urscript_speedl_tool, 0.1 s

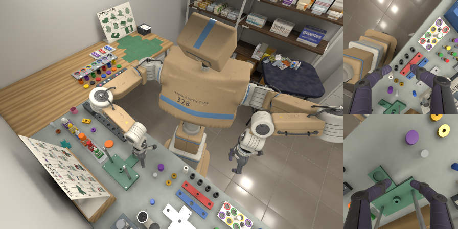R -130 948 386, 0 100 1, 25 1 -97, 38, tips 0 -27 146, 0 27 147. L 317 780 304, 0 100 -1, 4 -1 -100, 37, tips 0 27 146, 0 -27 147. Base. Camera 1081, 3 80 60, 100 -4 0

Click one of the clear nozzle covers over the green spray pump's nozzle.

speedl(in_tool([0.120, 0.176, 0.135, 0.00, -0.01, -0.53]), a=5) # right
rq_move(179) # right
set_thumb([0.000, 0.000, 0.000]) # right
set_index([0.000, 0.000, 0.000]) # right
speedl(in_tool([0.000, 0.000, 0.000, 0.00, 0.00, 0.00]), a=5) # left
rq_move(179) # left
set_thumb([0.000, 0.000, 0.000]) # left
set_index([0.000, 0.000, 0.000]) # left
set_base([0.000, 0.000, 0.00])
